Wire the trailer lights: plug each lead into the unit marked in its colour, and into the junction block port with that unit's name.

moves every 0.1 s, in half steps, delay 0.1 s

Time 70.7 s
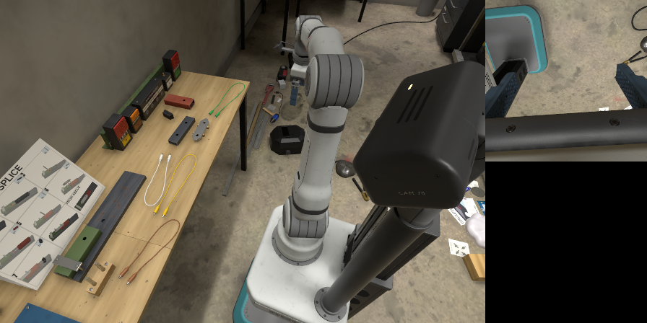C551 R544659460500600500538500593110e540583369

hold
B500500498
B500500492
B500500484
B500500472
R502500500 B500500460
B500500449
B500500439
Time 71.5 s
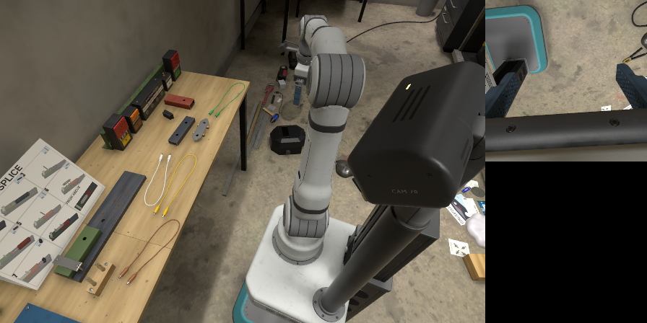C551 R550659460500600500542500591110e541583369

R502500500 B500500429
B500500420
B500500412
B500500403
R502500501 B500500396
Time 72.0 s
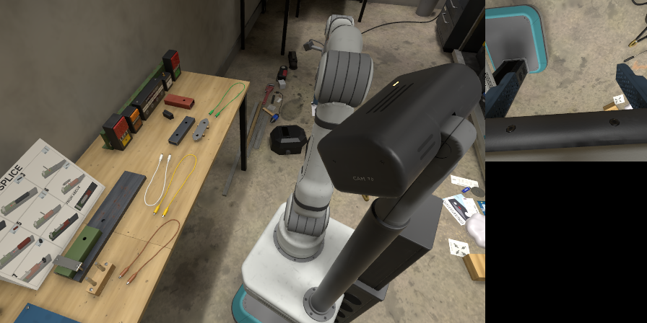C551 R569659459500600500556500583110e545583371

B501500389
R502500500500502500500 B501500382
B501501379
B500502377
R501496494 B502499376
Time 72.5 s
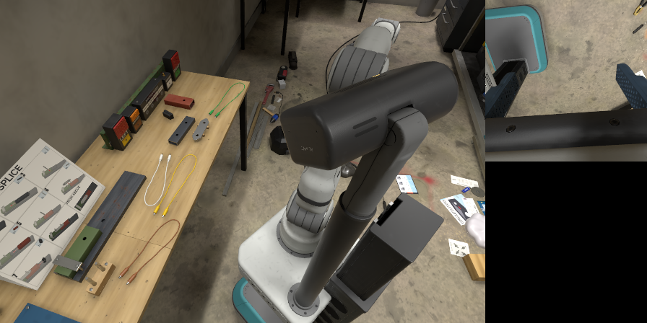C551 R603659448500600500579500561110e555583371

B502501376
B498505381
B500501385
B502499387
B499505395
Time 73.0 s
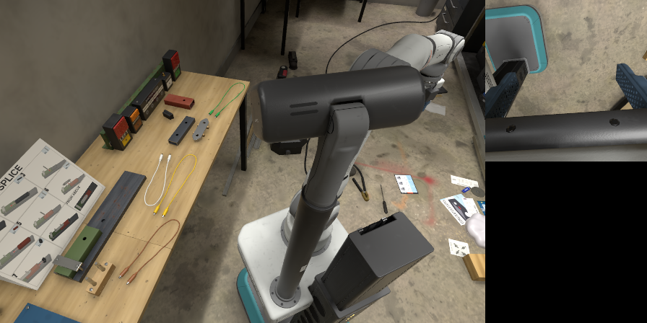C551 R635659428500600500595500532110e564583370

B499504398
B501500403
B499504409
R492496494 B499505416
B502501424
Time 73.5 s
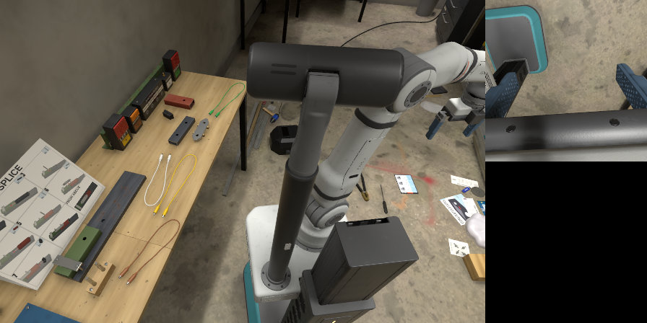C551 R653660404499600500600501507110e569583366

B502503430
R500502502 B501506440
B502504448
R503502505500498500500 B503503454
B502505464
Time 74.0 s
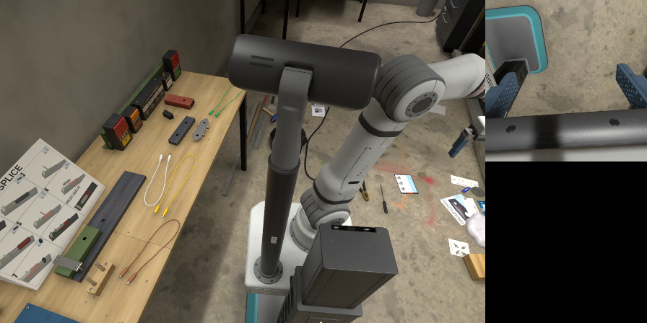C551 R661659384500600501599500489110e573583363

R493496498 B501505473
B502505483
B505505493
R499500502 B511505502
B517505511
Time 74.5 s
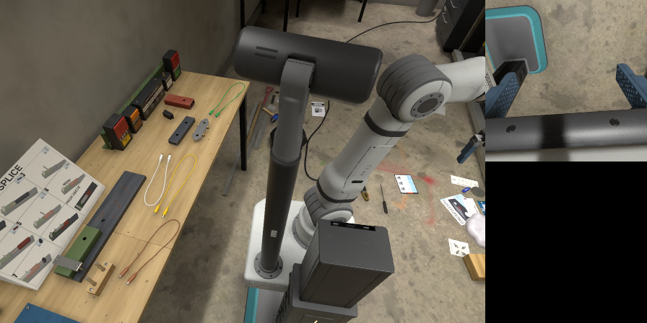C551 R664659380500600501599500485110e574583363

R501500504 B524505521
B530505527
B535505534
B540504539
R500500502 B545505546
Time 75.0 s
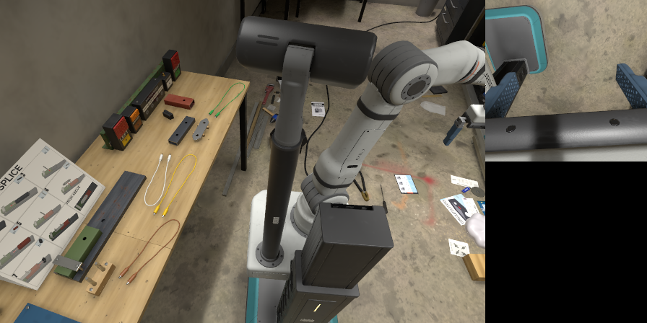C551 R661659404500600501600500494110e573583381

B549505554
B553505559
B555505563
B558505567
R497500503 B558505568
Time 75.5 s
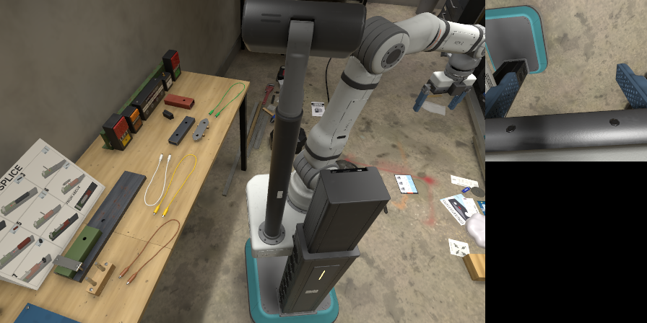C551 R653659443500600501600500509110e570583405

B559505571
B560507571
B559507570
B557506568
B556508564
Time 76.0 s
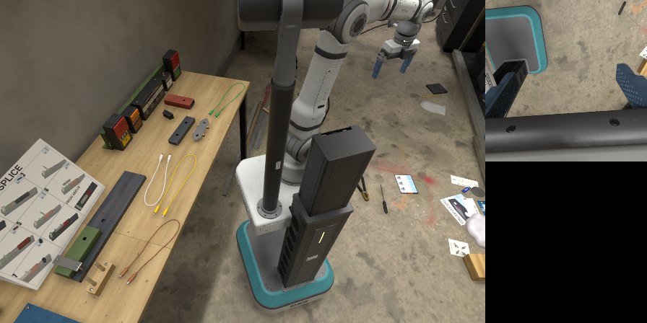C551 R628659498500600500594500533110e556583443

B555509557
B551506552
B548507546
B544508539
B539507534
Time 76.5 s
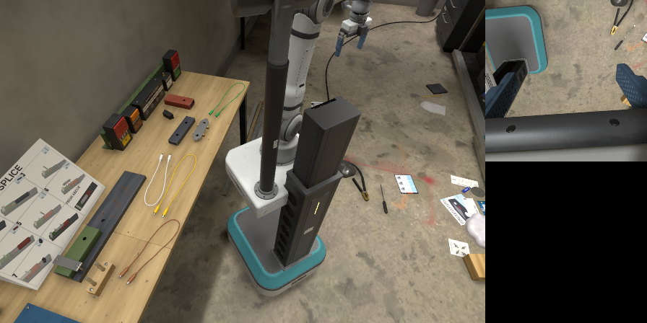C551 R603659533500600500587500550110e543583464

B534507529
B528508521
B521508516
R503500497 B515508509
B509509502
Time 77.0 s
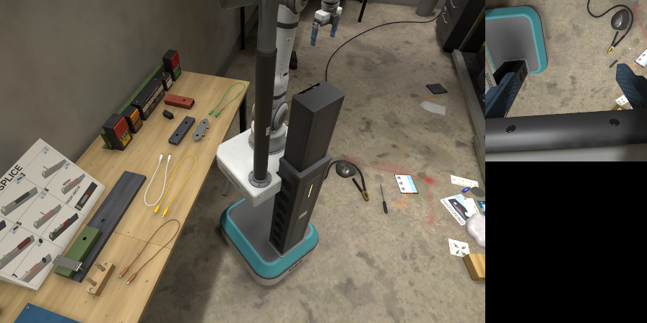C551 R581659555500600500580500560110e531583479

hold
hold
hold
hold
hold
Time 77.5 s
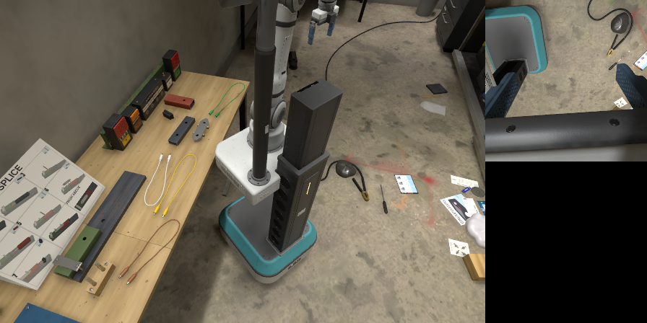C551 R580659556500600500580500560110e530583480

hold
B500500500
hold
R500504500
R500506500e500506500
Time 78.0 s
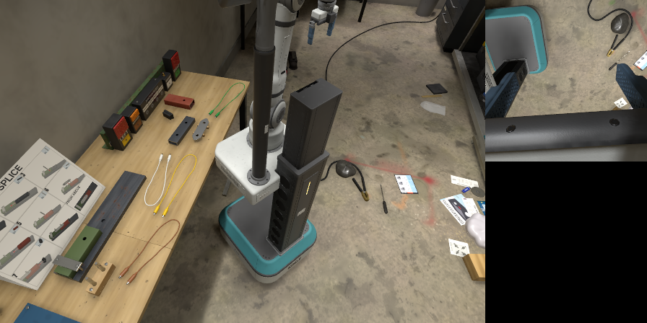C551 R580659557500600500580500560110e530583480

R500508500e500510500
R498506500e500510500
R500504500e500506500
hold
hold
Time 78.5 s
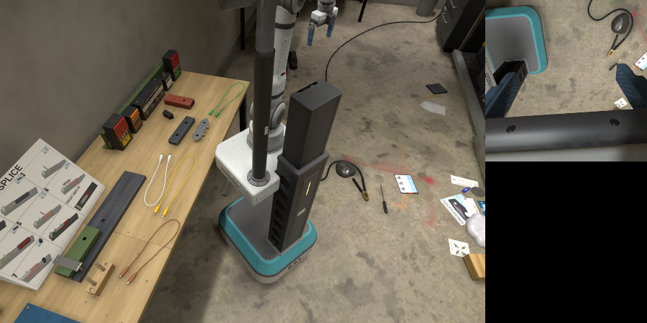C551 R580661556500600500580500560110e530585480

hold
R479510499502490501460
R456522496503480503460
R425534496505466505460
R406544494508456506460
